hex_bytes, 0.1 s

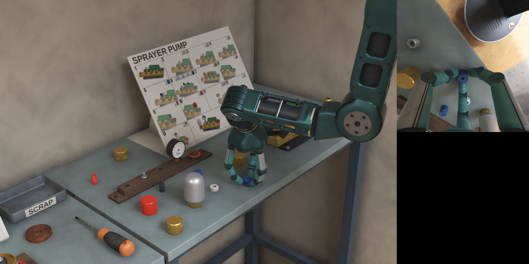R 102 686 1146, 0 100 0, -40 0 -91, 23, tips 0 -19 153, 17 10 153, -17 10 153. Base. Camera 707, -1 44 90, 100 3 0

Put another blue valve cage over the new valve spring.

800800800800800800F8D8008168007EF7F68008117F6800800800800
